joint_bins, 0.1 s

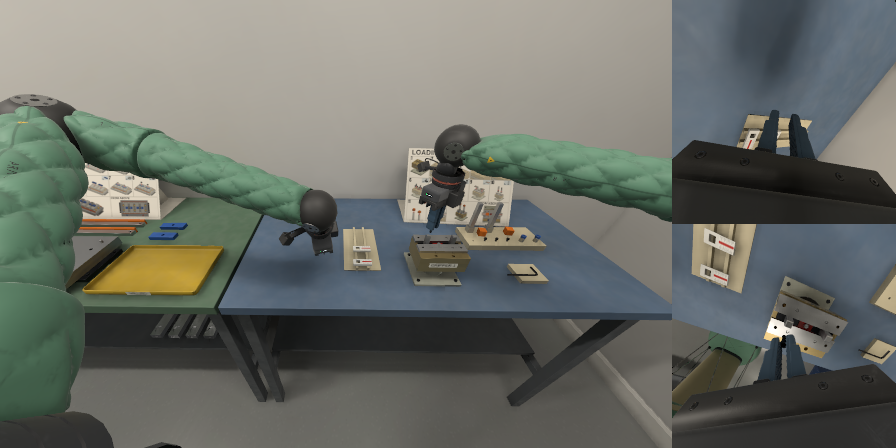R joints 97 43 -89 115 -84 93 -155, 689 -123 190, 1 -1 -100, 73 -68 1, 8. L joints 112 48 -117 137 62 -79 -153, 627 174 114, 49 11 -87, 79 38 49, 15. Torso joints 620. Base. Camera 148 21 546, 79 19 -58, 23 -97 0

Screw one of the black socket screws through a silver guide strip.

126 127 127 129 126 127 126 0 128 128 128 128 128 128 128 36 128 128 128 128
